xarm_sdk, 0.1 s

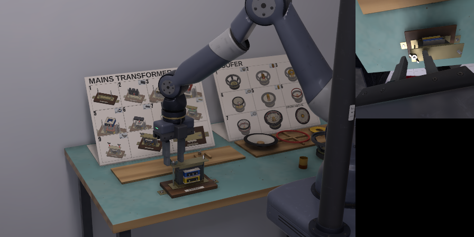R 410 317 101, -1 1 -100, 17 -99 -1, 37. Base. Camera -784 857 689, 86 -40 -33, -42 -91 0
arm.set_servo_cartesian([410.3, 316.9, 100.7, -179.2, 0.3, 9.6])
arm.set_gripper_position(284)
base.move(0.0, 0.0, 0.0)

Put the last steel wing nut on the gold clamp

arm.set_servo_cartesian([414.0, 314.2, 113.7, -179.2, 0.3, 6.3])
base.move(0.0, 0.1, 0.0)
